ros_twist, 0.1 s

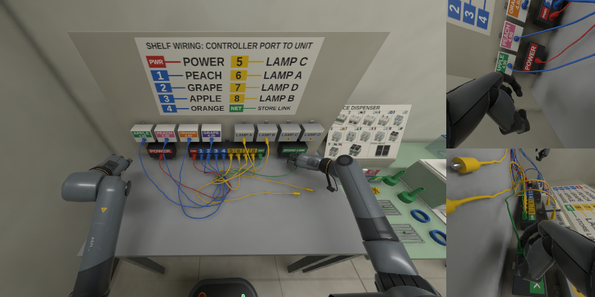R 618 -375 54, 77 0 -64, 17 96 21, 4, tips 16 31 107, 25 58 109, 6 45 63, -14 43 56. L 497 402 141, 29 52 -81, -95 25 -18, 16, tips 17 -24 108, 26 -68 109, 6 -44 75, -13 -40 66. Base. Camera 132 -2 622, 71 -2 -70, -3 -100 0

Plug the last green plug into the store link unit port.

right_twist: {linear: {x: 0.042, y: 0.001, z: -0.005}, angular: {x: 0.01, y: 0.17, z: 0.09}}
right_gripper: {position: 0.000}
right_thumb: {thumb_x: 0.000, thumb_y: 0.000, thumb_z: 0.000}
right_index: {index_x: 0.000, index_y: 0.000, index_z: 0.000}
right_middle: {middle_x: 0.000, middle_y: 0.000, middle_z: 0.000}
right_ring: {ring_x: 0.000, ring_y: 0.000, ring_z: 0.000}
left_twist: {linear: {x: 0.000, y: 0.000, z: 0.000}, angular: {x: 0.00, y: 0.00, z: 0.00}}
left_gripper: {position: 0.016}
left_thumb: {thumb_x: 0.000, thumb_y: 0.000, thumb_z: 0.000}
left_index: {index_x: 0.000, index_y: 0.000, index_z: 0.000}
left_middle: {middle_x: 0.000, middle_y: 0.000, middle_z: 0.000}
left_ring: {ring_x: 0.000, ring_y: 0.000, ring_z: 0.000}
cmd_vel: {linear: {x: 0.000, y: 0.000}, angular: {z: 0.00}}
